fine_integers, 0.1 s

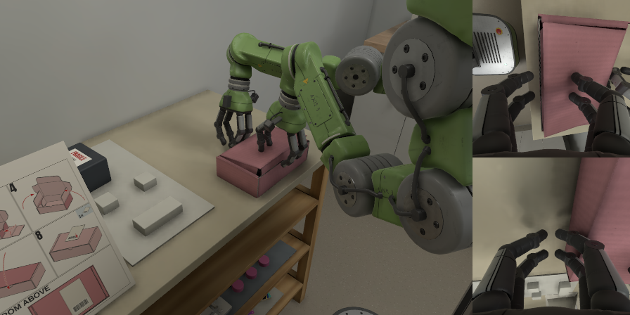R 599 6 48, -9 27 -96, -100 -4 8, 11, tips 18 -13 147, 18 14 147, -18 13 146, -18 -13 146. L 434 12 87, 17 0 -99, 99 2 17, 57, tips 18 37 146, 18 -35 147, -18 -35 147, -18 38 146. Base. Camera -2 667 603, 54 -62 -57, -75 -67 1
59867,610,4820,-21368,20780,3899,1080,1811,-1279,14679,1842,1401,14723,-1842,1292,14647,-1842,-1283,14614,43383,1198,8663,21150,21475,1777,5655,1844,3750,14648,1842,-3505,14673,-1842,-3508,14682,-1842,3818,14632,0,0,0

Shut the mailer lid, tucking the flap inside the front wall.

59830,625,4747,-21330,20806,3894,1491,1812,-1286,14678,1842,1814,14818,-1842,1255,14640,-1842,-1314,14625,43210,1206,7990,22042,22391,-112,5798,1844,3716,14652,1842,-3572,14676,-1842,-3574,14684,-1842,3764,14663,-1,-8,-1
